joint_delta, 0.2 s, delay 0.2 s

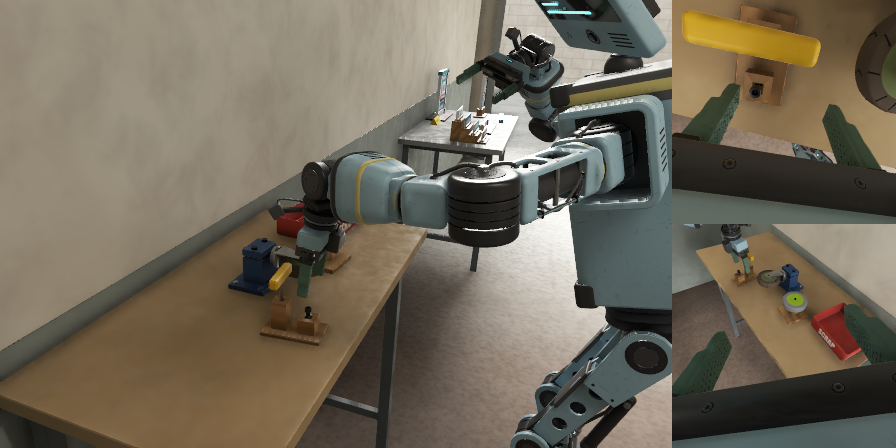R joints 84 39 -32 134 -97 72 4, 384 -55 416, 37 83 -41, 92 -27 28, 110. L joints 90 80 -80 95 -97 77 34, 449 532 104, 13 3 -99, 32 -95 1, 81. Torso joints 476. Base. Camera -107 1252 593, 53 -76 -38, -81 -58 3

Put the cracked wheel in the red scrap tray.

R500500500499500500500500 L475492512683265376701529 B500500500
